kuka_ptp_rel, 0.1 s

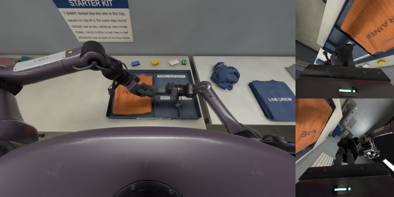R joints 10 35 -22 93 -64 35 61, 424 -39 222, 3 100 3, -68 0 73, 13. L joints 80 49 -86 121 -61 0 102, 405 34 241, 5 -50 -86, 85 47 -22, 10. Torso joints 843. Base. Head 0 63. Camera 119 0 713, 45 0 -89, 0 -100 0

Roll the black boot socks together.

R: PTP_REL {A1 -0.22, A2 0.67, A3 -0.09, A4 0.17, A5 0.52, A6 0.61, A7 -2.58}
R: GRIP(12.9)
L: GRIP(7.8)
